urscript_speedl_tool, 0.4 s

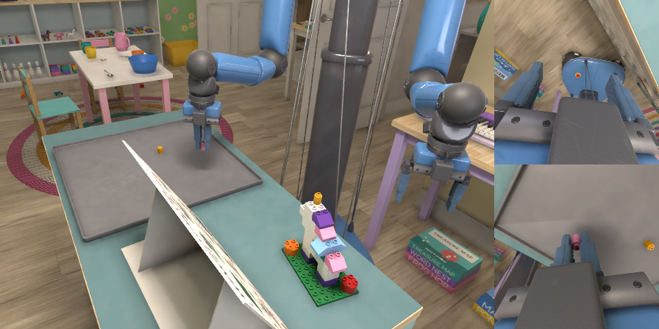R -103 489 883, 0 100 1, -100 -1 9, 14. L 403 459 617, 0 100 0, -96 0 29, 94. Base. Camera 1394, 2 53 85, 100 -4 0

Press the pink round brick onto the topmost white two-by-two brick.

speedl(in_tool([0.167, -0.165, -0.059, 0.00, 0.02, 0.19]), a=5) # right
rq_move(254) # right
speedl(in_tool([0.000, 0.000, 0.000, 0.00, 0.00, 0.00]), a=5) # left
rq_move(0) # left
set_base([0.000, 0.000, 0.000])
